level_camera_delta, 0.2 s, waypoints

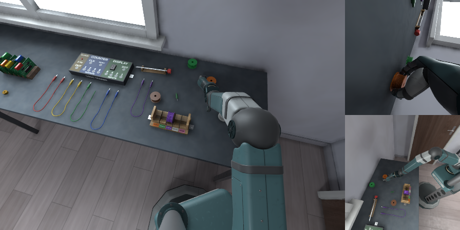R 210 714 567, 57 57 59, -72 0 69, 41, tips 15 19 124, 21 75 125, 5 76 126. Base. Head 72 63. Camera 735, 0 89 45, 100 0 0

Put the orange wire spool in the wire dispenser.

R488471492501506514485t500512498i500494499m500495499 B500500499 E500500
